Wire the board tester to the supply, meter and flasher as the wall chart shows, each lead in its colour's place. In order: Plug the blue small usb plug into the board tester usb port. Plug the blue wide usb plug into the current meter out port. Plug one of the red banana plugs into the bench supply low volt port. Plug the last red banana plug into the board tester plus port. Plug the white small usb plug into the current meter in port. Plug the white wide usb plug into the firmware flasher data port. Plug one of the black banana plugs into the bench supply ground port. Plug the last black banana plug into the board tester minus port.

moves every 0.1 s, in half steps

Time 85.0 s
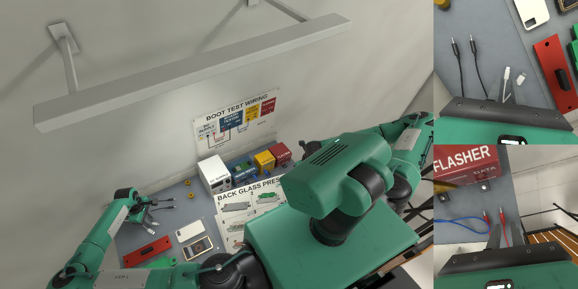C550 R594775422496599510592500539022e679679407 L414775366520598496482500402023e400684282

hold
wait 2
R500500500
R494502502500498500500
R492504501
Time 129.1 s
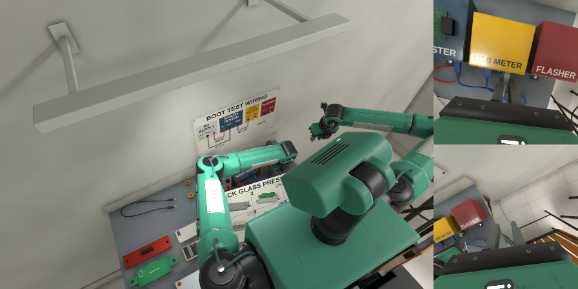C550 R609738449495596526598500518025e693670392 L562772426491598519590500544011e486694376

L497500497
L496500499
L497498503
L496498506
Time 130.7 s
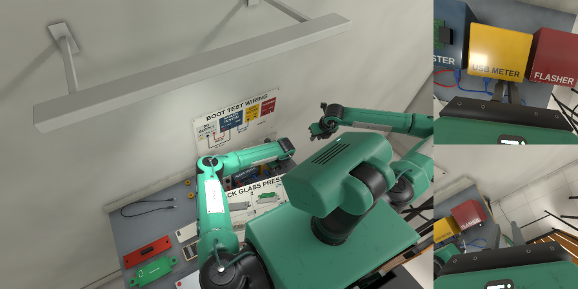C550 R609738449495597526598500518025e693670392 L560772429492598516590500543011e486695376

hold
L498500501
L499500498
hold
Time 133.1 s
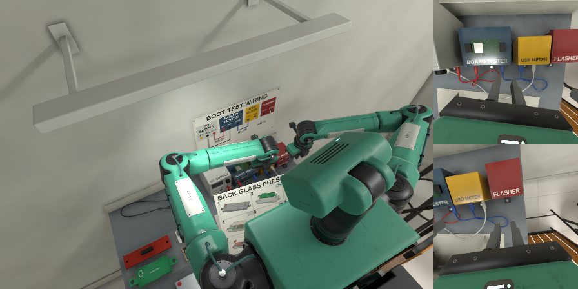C550 R578748425495599509587499550022e672675414 L538750414496598518598501520023e455680370

R423524435483458489500e406520559 L414456447497538499500
R426524437483458489500e394518555 L417456448497540499500
R423524435485460486500 L419460449496542501500
R421522436487462487500 L423460452496544501500
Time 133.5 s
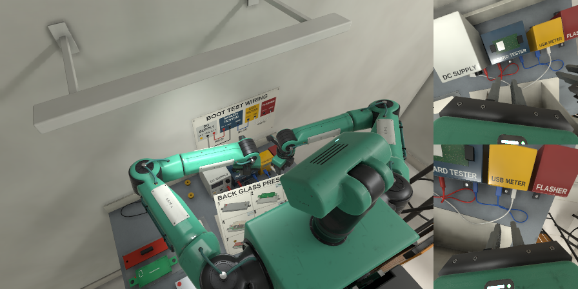C550 R562754412504600497568500574022e650679426 L520741403501599517600500492023e435673358

R421526434489462487500 L423466454496546501500
R415526432491466486500 L420474457498548501500
R413528430494470487500e358528519 L417486461498548501500
R415532430495476491500e365530506 L414500466499546503500
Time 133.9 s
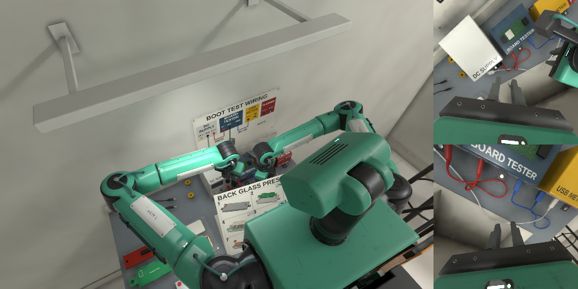C550 R544760399515599492547500588022e622685432 L503736395506599514591500458023e420669342

R428538438496482493500e387534496 L414510472497546503500
R454548452499490496500 L417522480497546503500
R480548471500496500500 L417530486498546501500e465506436
R497538484 L417536486499546503500
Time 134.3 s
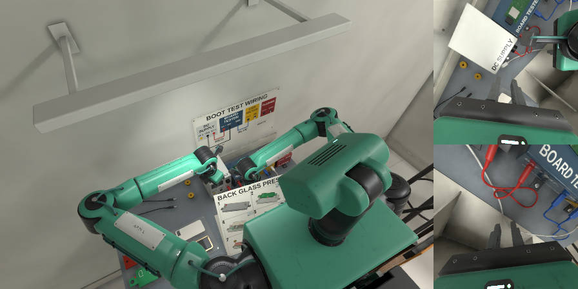C550 R533769389519598492539499592022e604692431 L485740391509599510572500431023e410669327

R504524492 L416538488499544503500
R505512496 L411542488499542503500
R504504499 L407542487499540503500
R501502497 L403544487499538503500
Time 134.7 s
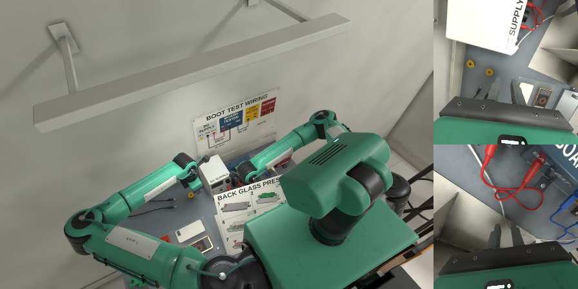C550 R533773388519598492539500592022e604694430 L466749388511599506547500412023e404672314

L401544487499536503500
R502500499 L398546486499532503500e487506456
L398548486501528502500
L399552488501524502500
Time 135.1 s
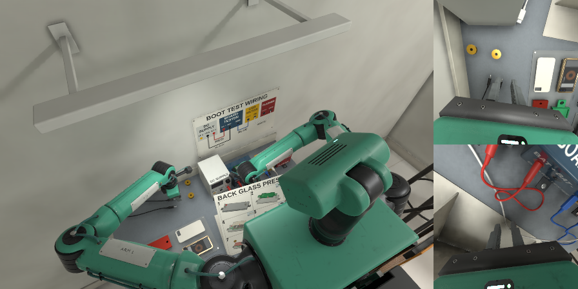C550 R533773388519598492539500592022e604695430 L444759386511599503525500403023e401674304

L414556489501520502500
L442558492501514502500
L473554496
L493538498
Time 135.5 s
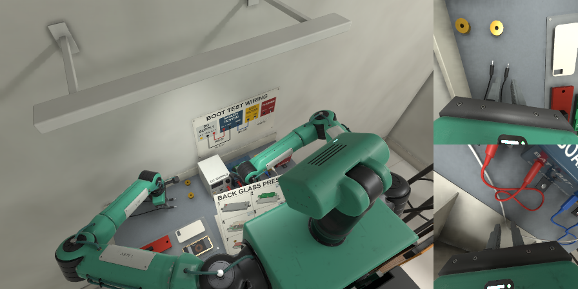C550 R533773388519598492539500592022e604695430 L431772385511599502515500401023e401679301

L502522499
L502510499
L504506499
hold
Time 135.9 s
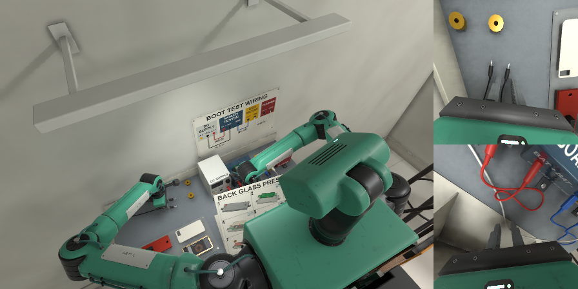C550 R533773388519598492539500592022e604695430 L430775385511599502515500401023e402681302

hold
hold
L502498499
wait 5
R504500501 L504498501
R506500500 L507498502
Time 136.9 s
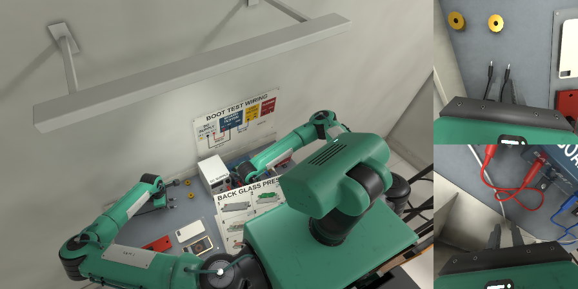C550 R533773388519598492539500592022e604695430 L431776385511599502515501401023e402681302

hold
hold
hold
R502500499
R504504499501498502500
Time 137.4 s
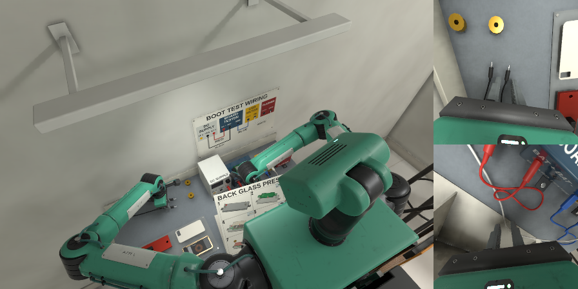C550 R534773388519598492539500592022e605695430 L431776385511599502515501401023e402681303

R506506498501498504500
R508506497501500504500 L502496499
R507506496
R507506496
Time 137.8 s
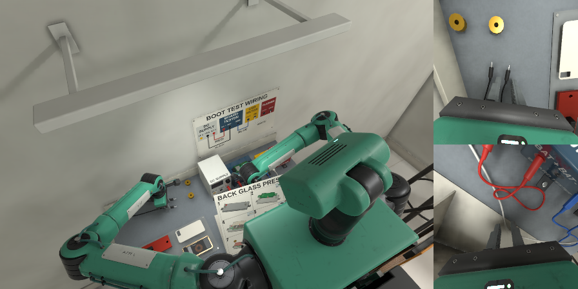C550 R535775387517598493539500592022e606696430 L431776385511599502515501401023e402681303

R504508494
R505508496
R505510496
R507510496
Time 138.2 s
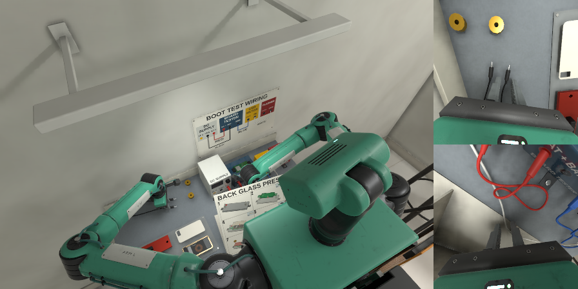C550 R535777387517598493539500592022e606697430 L431776385511599502515501401023e402681303

R505508496
R503508497
R502508499
R502508499
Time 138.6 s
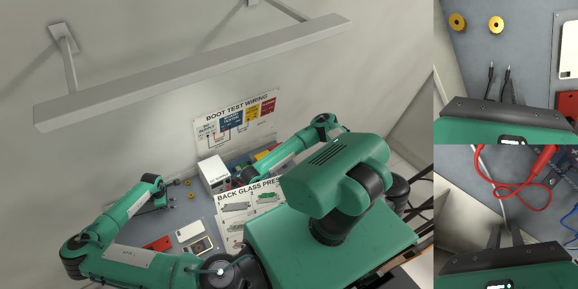C550 R536779386517598493539500592022e606698429 L431776385511599502515501401023e402681303

R502508499
R502498499
hold
hold
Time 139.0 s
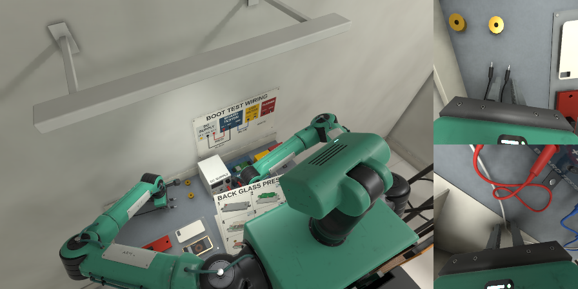C550 R535779386517598493539500592022e606698429 L431776385511599502515501401023e402681303

hold
hold
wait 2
R502498499500500500478
hold
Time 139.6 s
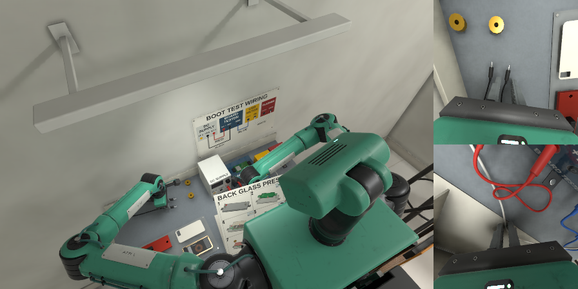C550 R535779386517598493539500592003e606698429 L431776385511599502515501401023e402681303

hold
hold
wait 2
R517488507
R534478518
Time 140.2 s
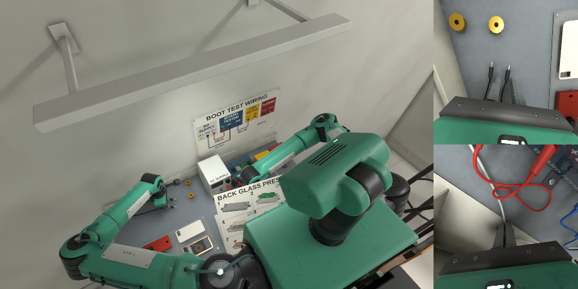C550 R536779387517598493539500592002e607698430 L431776385511599502515501401023e402681303

R553480533
R567486541
R574492543500498500500
R576494538500496500500
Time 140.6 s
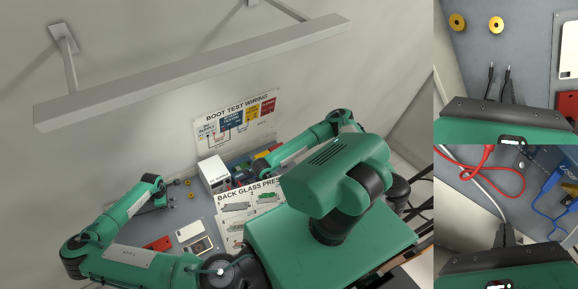C550 R549775395517598493538500592002e623693430 L431776385511599502515501401023e402681303

R577496535500490500500
R577498533499482498500e571472493
R574500530499474498500e563470491
R571500529502468499500
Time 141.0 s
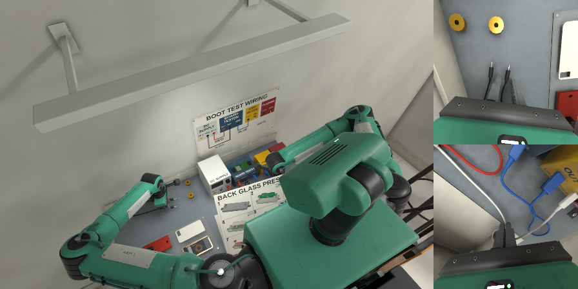C550 R565775402518598495527500596002e639687428 L431775385511599502515501401023e402681303

R570500527502466499500
R572500526500468500500
R571500522500472500500
R570502519500478500500
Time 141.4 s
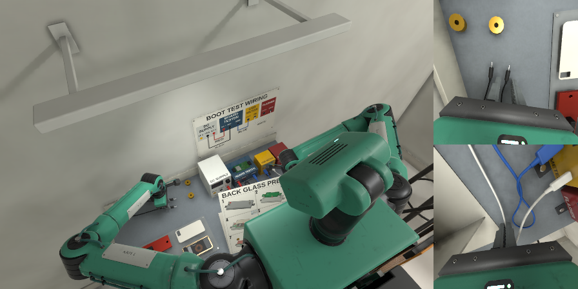C550 R579776407518598499504500600002e653683424 L431776385511599502515501401023e402681303

R556502515500486500500
R539502510500492500500
R518500504
hold
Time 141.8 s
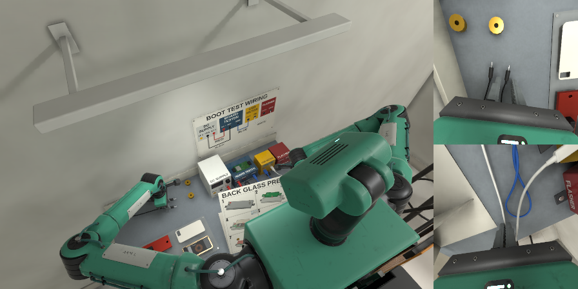C550 R588776410518598501496500600002e661681420 L431775385510599502515501401023e402681303

hold
hold
hold
hold
R499498498
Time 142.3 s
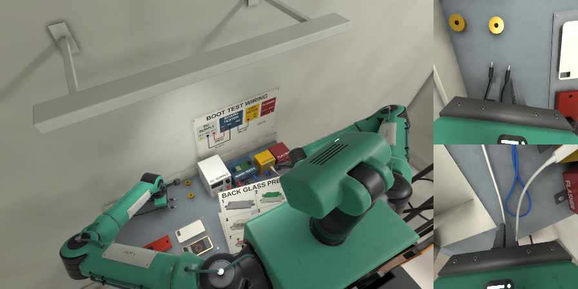C550 R588776410518598501496500600002e661681420 L431775385511599502515501401023e402681303

hold
hold
hold
R516500503499494509500
